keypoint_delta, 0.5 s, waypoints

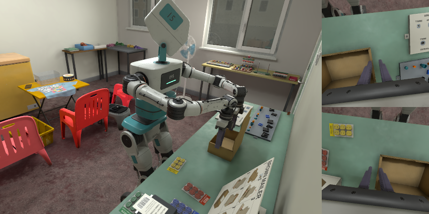R 354 652 890, -6 100 -7, 58 9 81, 26. L 497 653 1090, 5 100 8, 58 -10 81, 27. Base. Camera 1520, 2 44 90, 100 -5 0

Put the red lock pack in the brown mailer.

R437477424481506476546497558 L560428526421508478450481436 B500500500
